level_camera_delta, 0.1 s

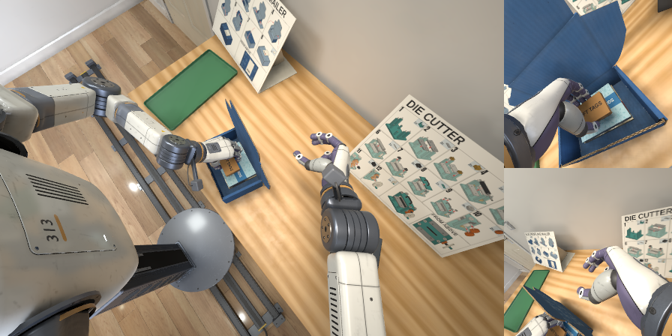R 96 494 207, -55 57 61, 77 7 64, 41, tips 15 19 124, 24 75 125, 7 75 125, -10 40 66, -21 39 60. L -128 712 252, 5 100 2, -90 5 -43, 47, tips 15 -15 125, 21 -77 125, 4 -77 125, -13 -77 122, -28 -73 109. Base. Camera 798, -6 95 31, 100 7 0

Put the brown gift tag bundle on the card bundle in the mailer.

R500500500t500500500i500500500m499500499l500500500 L502521500498500504485t498485497i500508499m500505499r500502500l500500500 B500500500
